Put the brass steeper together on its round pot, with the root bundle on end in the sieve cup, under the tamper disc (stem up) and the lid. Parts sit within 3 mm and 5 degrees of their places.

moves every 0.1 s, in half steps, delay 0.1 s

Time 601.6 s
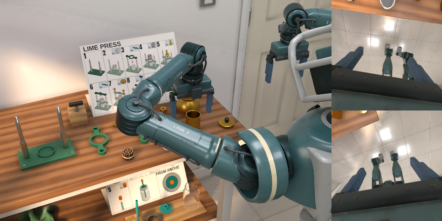C533 R596665546500600499595500531110e669622538 L518686525500600500595500532110e478642462

hold
B500499501
B501497503
B503495505
B504492508
B505489511
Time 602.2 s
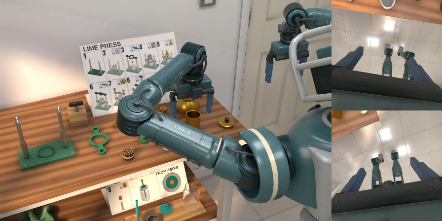C533 R596665547500600499595500532110e669622539 L519686525500600500594500533110e478642462

B506487514
B507484516
B508482518
B510479521
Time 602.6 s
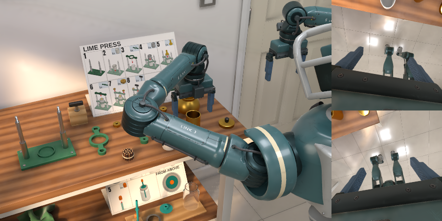C533 R596665551500600499593500536110e670622546 L520686525501600500593500536110e482642461

B511477523
B512475525
B512474527
B513472529
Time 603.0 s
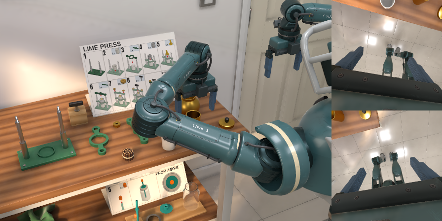C533 R597665557500600499591500542110e670622558 L522687527500600500590500543110e489642460

B515470531
B516468532
B516466534
B516465535
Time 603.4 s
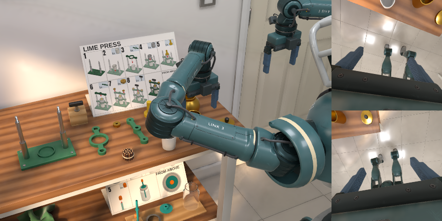C533 R596665566500600499586500551110e670622574 L525686529500600500586500551110e498642460

B517465536
B518464538
B519462539
B519462539
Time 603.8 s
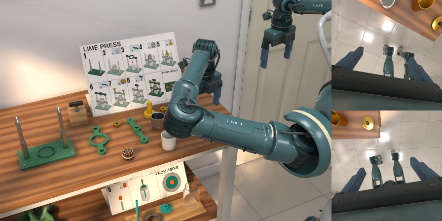C533 R595665577500600499580500560110e667622592 L528686532500600500580500560110e509642460

B519462539
B519461540
B519461540
B519461539
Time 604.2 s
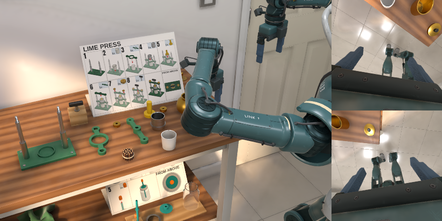C533 R592665588500600499572500569110e661622612 L531687535500600500572499570110e521642462

B519461539
B518462539
B518463539
B518464538
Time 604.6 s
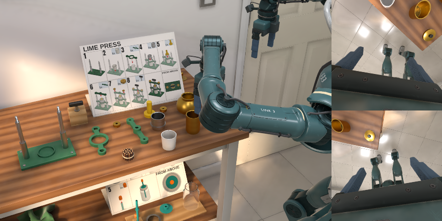C533 R588665599500600499563500577110e654622631 L534686539500600500563500578110e533642465

B518464537
B517465535
B516467534
B515468533
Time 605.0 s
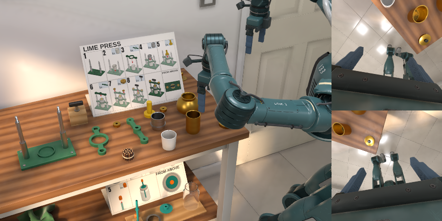C533 R582665609501600499554500584110e644622648 L536687543500600500554500584110e543642469

B514470531
B514471529
B513473527
B512475525
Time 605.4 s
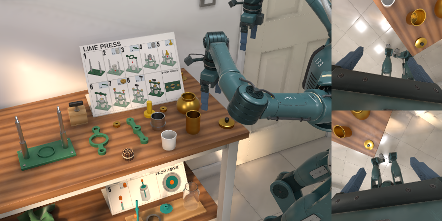C533 R577665616501600499546500589110e635622661 L537686547500600500545500589110e551642473

B510478523
B509480521
B508482518
B507484516
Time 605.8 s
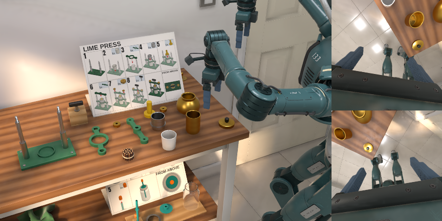C533 R573665621501600500539500592110e627622671 L538686549500600500539500592110e557642477

B506487513
B505489511
B504492508
B503494506
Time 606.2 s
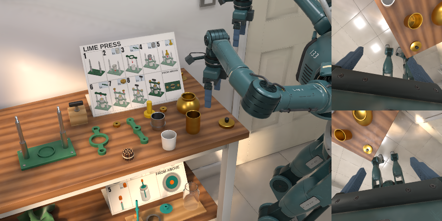C533 R570665624501600500535500594110e623622676 L538687551500600500535500594110e561642480

hold
hold
hold
R490518522502500501500 L488518521500504503468
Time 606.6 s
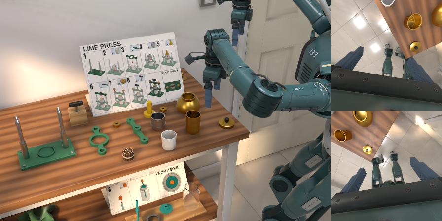C533 R570665625501600500534500594110e621622677 L538687551500600500534500594110e562642480

R476536550502500504500 L477536545502508507500
R466550568502500504500 L470548563504512511500
R463554575502500507500 L465554569507518513500
R462556577504500508500 L463558572507520516500
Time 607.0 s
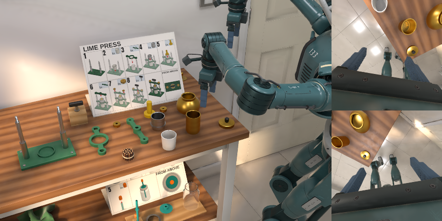C533 R565672634499600501534500594110e622627681 L534693560496600502539500592091e558644486

R460558578504502508500 L463560575507520516500
R460558578504502508500e511528522 L464562571507516513500
R460558576504500511500 L468566559506512512500
R457558573504500511500 L479564539504508508500e488522531
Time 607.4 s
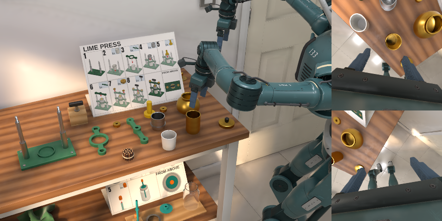C533 R556684651493600503535500594110e624635687 L526706575486599508552500586078e552649498

R453558572505500509500 L489554520
R449558570505500509500 L497532507
R446558564504502511500
R440558559504502511500
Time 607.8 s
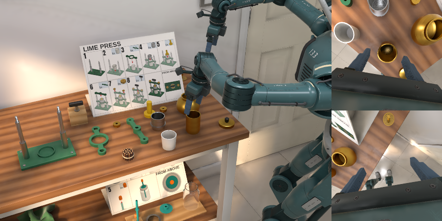C533 R546697667486599506535500594110e624642690 L523718581484598510554500584078e550653503

R432558556504500511500
R427556547505500509500
R422556537504500508500
R422558530504500508500
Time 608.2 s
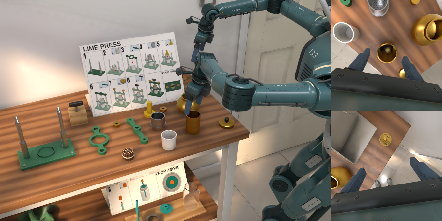C533 R532710680479597509536500593110e617650687 L524718581483598510554500584078e550653503

R430562526502500507500
R453562517
R477556507
R490532500
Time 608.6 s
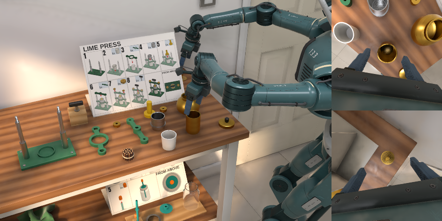C533 R518724686475596510536500593110e606661678 L523718581483598510554500584078e550653503

R496508499
hold
hold
hold
hold
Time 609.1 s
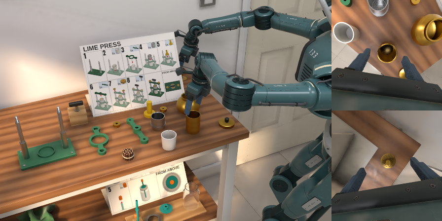C533 R516728686475596510536500593110e604663676 L524718581483598511554500584078e550653503

L499520502
L498540506
L498548506
L499546504
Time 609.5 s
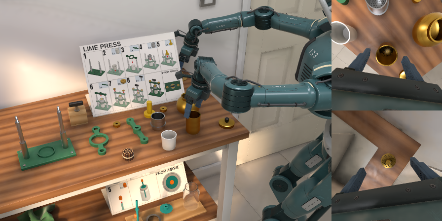C533 R516728686475596510536500593110e604663676 L523723582483598510555500584078e550655504

L499546502
L500538500
L500522500
hold
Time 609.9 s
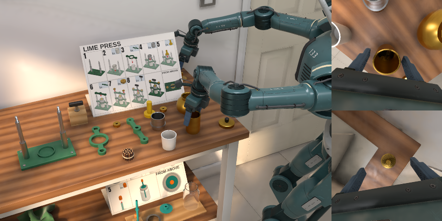C533 R516728686475596510536500593110e604663676 L523732582483598510554500584078e549660505

hold
hold
L500500500500500500460
L500500500500500500460
L500500500500500500460
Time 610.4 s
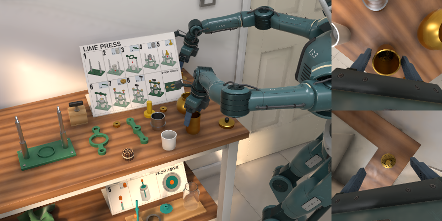C533 R516728686475596510536500593110e604663676 L523732582483598511554500584069e549660505

L500500500500500500460
L500500500500500500490
L500500500500500500490
L500484500500500500490
L500458500
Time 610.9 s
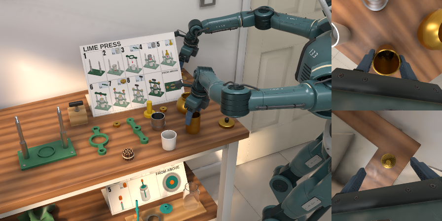C533 R516728686475596510536500593110e604663676 L523732582484598511554500584058e549660505

L498430512
L500414526
L498416544
L496430563e498464557
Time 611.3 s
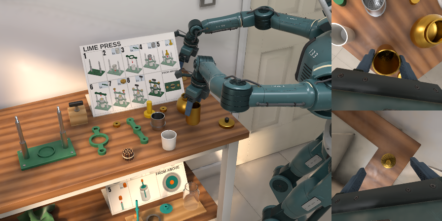C533 R516728686475596510536500593110e604663676 L523719585484598511554500584058e549655506

L495448580e498472576
L494464590e501484588
L493478595502500501500e505496593
L492480596e512498594
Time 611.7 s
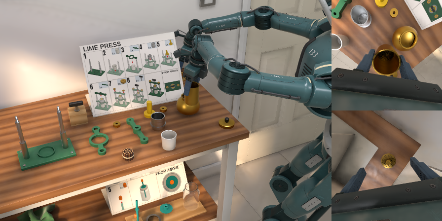C533 R516728686475596510536500593110e604663676 L522708601484598510554500584058e549649522

L495490580
L497506559
L497514533
hold
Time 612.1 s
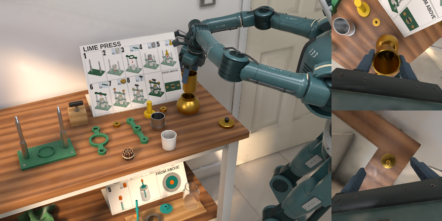C533 R516728686475596510536500593110e604663676 L521707619484598511555500584058e552650541

L499500502
hold
hold
L500510500
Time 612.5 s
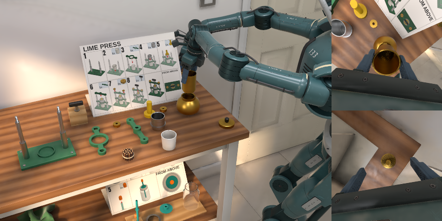C533 R516728686475596510536500593110e604663676 L520708620483598511554500584058e552651542

L497520500
L497524500
L499520502
L500518500
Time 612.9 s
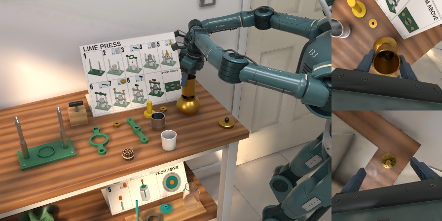C533 R516728686475596510536500593110e604663676 L520712620483598511554500584058e552653543

L500518500
L501518498
L500516500
L500508500
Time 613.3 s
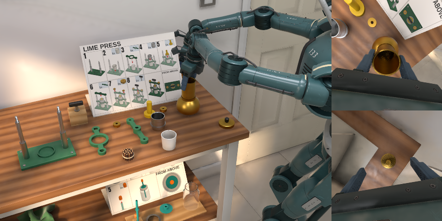C533 R516728686475596510536500593110e604663676 L520717620483598511555500584058e551655543

hold
hold
L500498500
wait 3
L500500500500500500517
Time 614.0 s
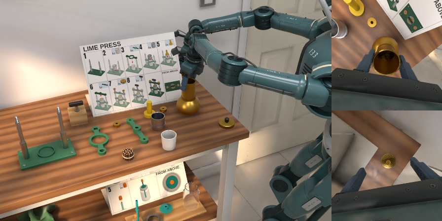C533 R516728686475596510536500593110e604663676 L520717620483598511554500584058e551655543

hold
hold
hold
hold
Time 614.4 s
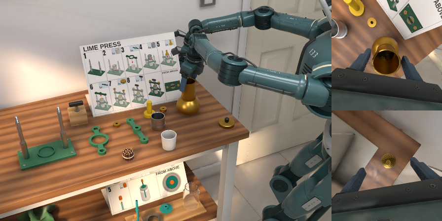C533 R516728686475596510536500593110e604663676 L520717620483598511554500584075e551655543

hold
L500490500
L500462500
L497434495500498500500
L486422479500496503500
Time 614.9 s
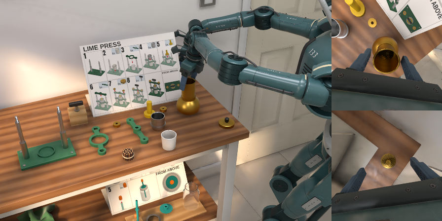C533 R516728686475596510536500593110e604663676 L520713621483598511555500584075e552654543

L470434458500494503500
L454470435502492504500
L444506419502490504500
L441522414502488504500
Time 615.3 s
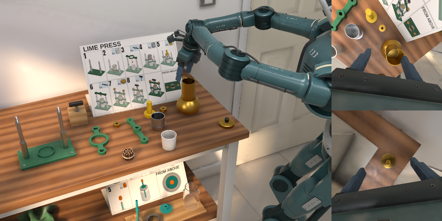C533 R517728686474596510536500593110e604663676 L514700612480597511551500586075e551648535

L438524414502486507500
L441524417502486507500
L441524417502486507500
L439524416502486507500
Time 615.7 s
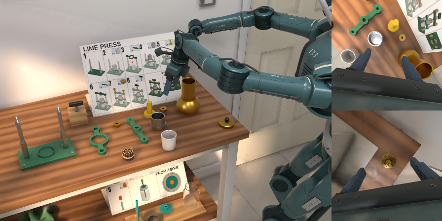C533 R516728686475596510536500593110e604663676 L500705593475596511542501591075e549650520

L439524413502486507500
L441524414502486507500
L439526413502486507500
L439524416502486507500
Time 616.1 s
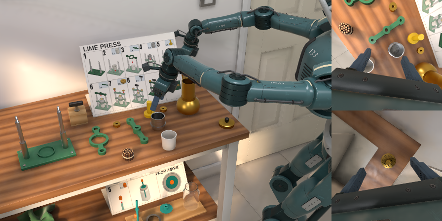C533 R516728686475596510536500593110e604663676 L487711575469595509532501595075e549654509

L439524416501486506500
L441524417501488506500e505510478
L441526417502490507500
L443530418502492504500
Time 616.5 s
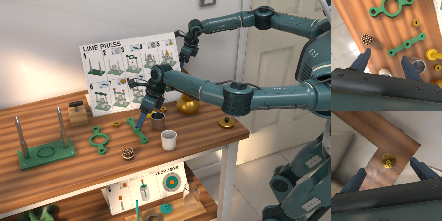C533 R516728686475596510536500593110e604663676 L474716556464593507522501597075e550658503

L452538428500492503500
L470548458
L485546480
L495526493
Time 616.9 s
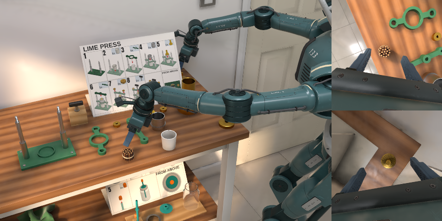C533 R516728686475596510536500593110e604663676 L464725541462592506517501599075e550663502

hold
hold
hold
hold
